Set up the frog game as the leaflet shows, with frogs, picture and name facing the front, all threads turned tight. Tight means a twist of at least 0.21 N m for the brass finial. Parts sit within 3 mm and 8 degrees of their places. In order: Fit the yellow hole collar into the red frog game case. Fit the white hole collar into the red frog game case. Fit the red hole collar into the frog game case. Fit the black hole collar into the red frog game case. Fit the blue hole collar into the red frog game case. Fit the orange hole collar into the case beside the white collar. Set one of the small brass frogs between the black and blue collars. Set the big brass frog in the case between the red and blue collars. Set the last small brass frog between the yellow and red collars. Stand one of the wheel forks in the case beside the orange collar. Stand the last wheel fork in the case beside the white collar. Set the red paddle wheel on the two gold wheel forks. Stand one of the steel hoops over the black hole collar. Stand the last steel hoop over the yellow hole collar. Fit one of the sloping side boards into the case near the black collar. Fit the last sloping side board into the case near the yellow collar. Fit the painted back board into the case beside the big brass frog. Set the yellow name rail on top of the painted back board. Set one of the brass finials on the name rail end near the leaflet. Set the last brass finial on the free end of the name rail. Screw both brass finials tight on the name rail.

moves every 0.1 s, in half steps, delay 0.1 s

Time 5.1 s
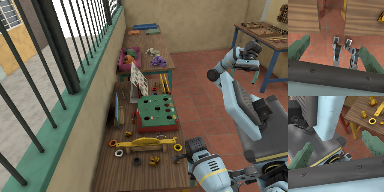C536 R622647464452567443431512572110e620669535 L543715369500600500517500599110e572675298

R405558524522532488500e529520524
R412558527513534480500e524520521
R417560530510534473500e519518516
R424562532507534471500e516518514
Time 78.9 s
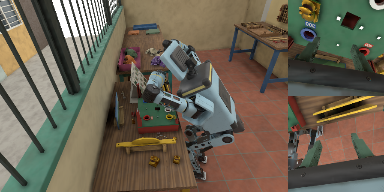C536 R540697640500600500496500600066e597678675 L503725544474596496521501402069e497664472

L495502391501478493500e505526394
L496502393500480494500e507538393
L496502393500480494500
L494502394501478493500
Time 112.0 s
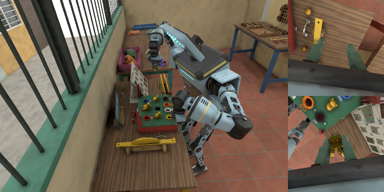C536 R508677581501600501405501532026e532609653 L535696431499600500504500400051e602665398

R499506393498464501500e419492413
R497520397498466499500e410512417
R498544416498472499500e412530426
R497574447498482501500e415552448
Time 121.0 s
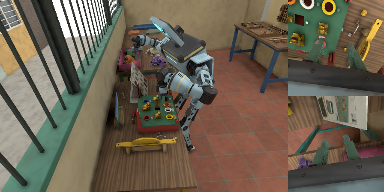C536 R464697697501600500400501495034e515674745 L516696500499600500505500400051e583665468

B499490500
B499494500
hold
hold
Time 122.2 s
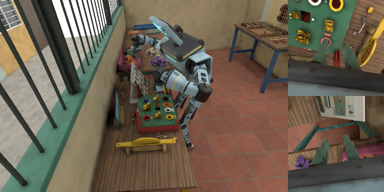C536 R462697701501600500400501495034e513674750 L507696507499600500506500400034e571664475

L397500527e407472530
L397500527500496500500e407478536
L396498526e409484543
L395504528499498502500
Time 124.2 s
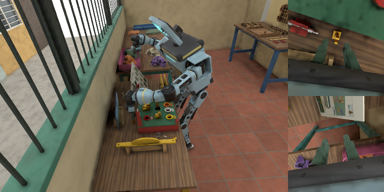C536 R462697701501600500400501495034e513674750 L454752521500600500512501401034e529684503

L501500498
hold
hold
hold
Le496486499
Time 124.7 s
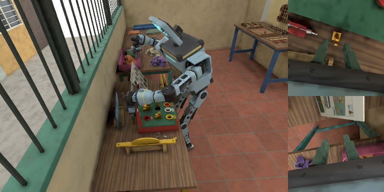C536 R462697701501600500400501495034e513674750 L454753521499600500512500401034e529685504

Le492470498
Le490462499
Le489462501
L499498502e489460503
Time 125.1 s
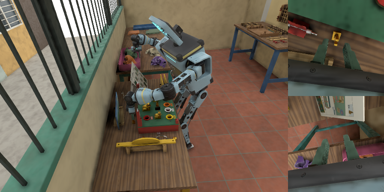C536 R462697701501600500400501495034e513674750 L454753521499600500512500401034e527678503

Le487460507
Le487462508
Le486462510
Le486464512
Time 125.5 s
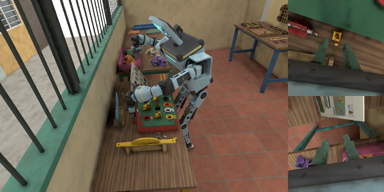C536 R462697701501600500400501495034e513674750 L454753521499600500512500401034e525671504

Le487464515
Le486466517
Le486468519
Le487470521
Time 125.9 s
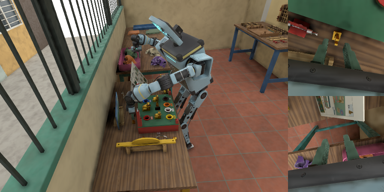C536 R462697701501600500400501495034e513674750 L454753521500600500512500401034e522662509

Le487470523
Le486472525
L500500500
hold
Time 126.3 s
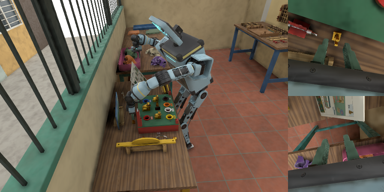C536 R462697701501600500400501495034e513674750 L454753521499600500512500401034e519656513

hold
hold
hold
L501526498e501526496
L501550498e502552494
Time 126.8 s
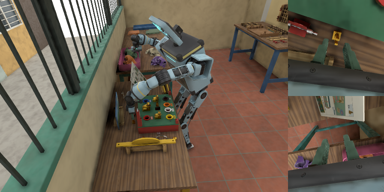C536 R462697701501600500400501495034e513674750 L454755521499600500512500401034e519659513

L501558498e501560496
L499550497e503552499
L500542500e502542501
L500530500e501530503
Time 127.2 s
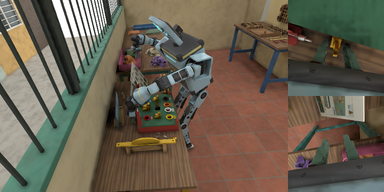C536 R462697701501600500400501495034e513674750 L454766521500600500512500401034e519670512

L500516500e501516503
Le500504500
hold
L501500503500500500466
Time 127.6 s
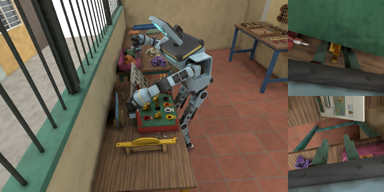C536 R462697701501600500400501495034e513674750 L454768521500600500512500401034e520672513

L500498500
hold
hold
L500498500
L500480500e505492491
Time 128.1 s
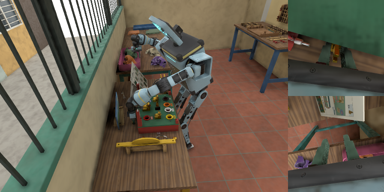C536 R462697701501600500400501495034e513674750 L454768521500600500512500401021e520672512

L500460500e510482480
L498444499e514478475
L500442500e513476477
L498448499
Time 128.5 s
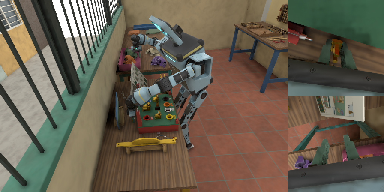C536 R462697701501600500400501495034e513674750 L454759521499600500512500401021e522667508

L499466502
L499482502
L500494500
hold
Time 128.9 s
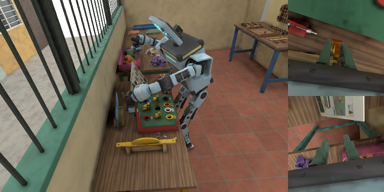C536 R462697701501600500400501495034e513674750 L454753521500600500512500401021e523664507

hold
L500472500
L500442500
L500416500
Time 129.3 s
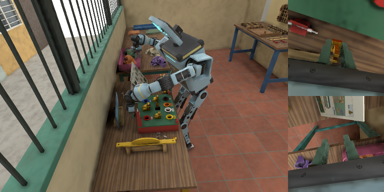C536 R462697701501600500400501495034e513674750 L454746521499600500512500401021e524661505

L508410502
L529410507500502500500
L555426513
L579454516501504498500
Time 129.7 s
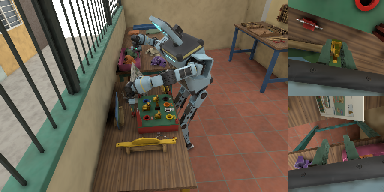C536 R462697701501600500400501495034e513674750 L460728522499600500511500401021e531648500

L594482521501504498500e559456458
L602498523501504498500
L604500524501504498500
L604500524503504499500e561494458
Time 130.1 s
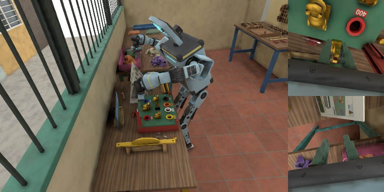C536 R462697701501600500400501495034e513674750 L481726527499600500508500400021e543640491

L602504521501504498500e561508458
L600512521501504498500
L592526520501504498500
L566550516e524542478
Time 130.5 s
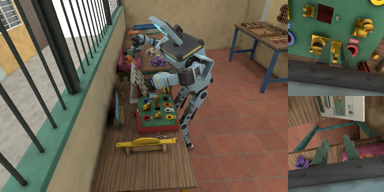C536 R462697701501600500400501495034e513674750 L503728531499600500505500400021e555642483

L541570511e508558481
L520564504e496542492
L504542501e489520503
L502524501500502500500
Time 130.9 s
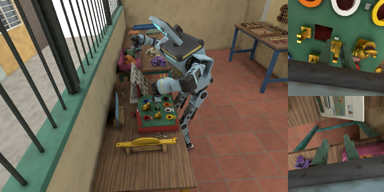C536 R462697701501600500400501495034e513674750 L508740532500600500504500400021e556650481

L500508500
hold
hold
L501508498
L501516498499500502500e501520498
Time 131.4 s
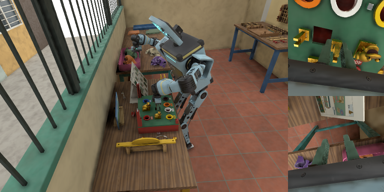C536 R462697701501600500400501495034e513674750 L508742532500600500503500400021e555652481

L501518498e506526494
L501516498e503524497
L500514500
L502514501
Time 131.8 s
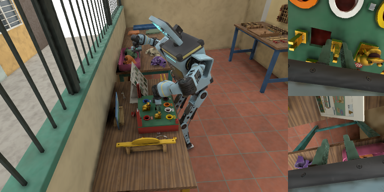C536 R462697701501600500400501495034e513674750 L508746532499600500504500400021e555657480

L500512500
L500512500
L500508500
hold
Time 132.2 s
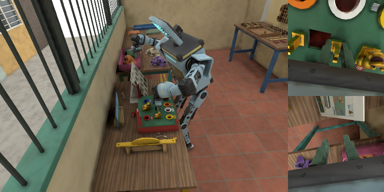C536 R462697701501600500400501495034e513674750 L508748532499600500503500400021e555658480

hold
L500504500
L500500500500500500510
L500500500500500500509
hold
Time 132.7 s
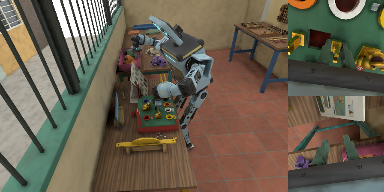C536 R462697701501600500400501495034e513674750 L508748532499600500503500400028e555658480

hold
L502496501
L500472500
L498442499
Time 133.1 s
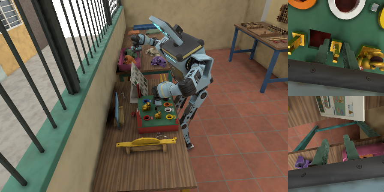C536 R462697701501600500400501495034e513674750 L509746532499600500504500400030e556657480

L497414501500498500500
L492406504500494500500e514448502
L469432507500482500500e488460513
L446470512500468500515
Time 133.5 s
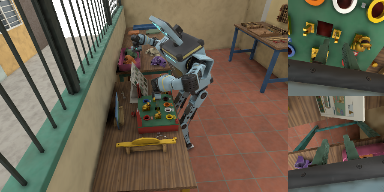C536 R463697701501600500400501495034e513674750 L506728533498600500510500400030e558648481

L435492515501462498500
L435498515501462498500
L435500513500464500500
L435502513499464502500
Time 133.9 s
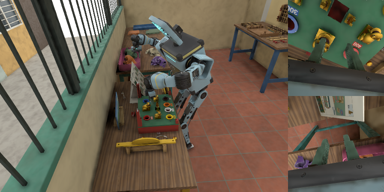C536 R462697701501600500400501495034e513674750 L491727536500600500537500407045e546648487

L435500515499462502500
L435500515500462500500
L435500515500462500500e452500540
L433500515500462500500e453500542
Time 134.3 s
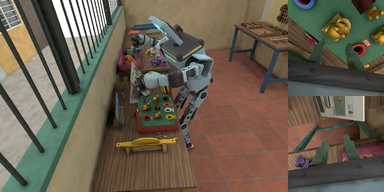C536 R462697701501600500400501495034e513674750 L477727539500600500562500422045e536649495

L433500515499464502500
L435500515499464502500
L436502516500462500500
L437502514500462500500
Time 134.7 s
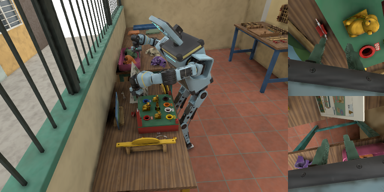C536 R462697701501600500400501495034e513674750 L464727542500600500580500440045e528650502

L444516512500464500500
L455534509499464502500
L471558506499462502500
L482578503499462502500
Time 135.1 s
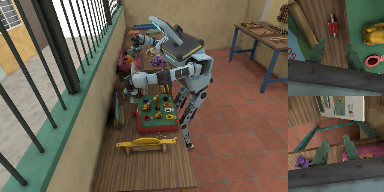C536 R462697701501600500400501495034e513674750 L453734545500600500595500468045e519657513

L493592502500466500500
L498590499500468500500
L501574498499474502500
L500550500499484502500
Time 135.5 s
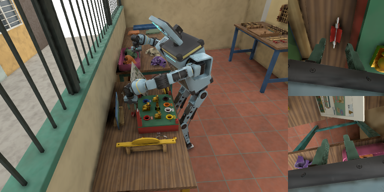C536 R462697701501600500400501495034e513674750 L452751545500600500599500490045e517666516

L500526500500492500500
hold
hold
hold
hold
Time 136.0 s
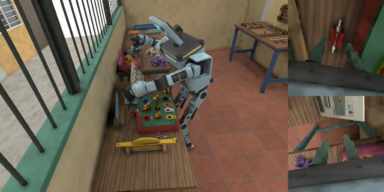C536 R462697701501600500400501495034e513674750 L452756545500600500600500495045e517670517

L500520500
L500540500499500502500
L502544501
L499536502
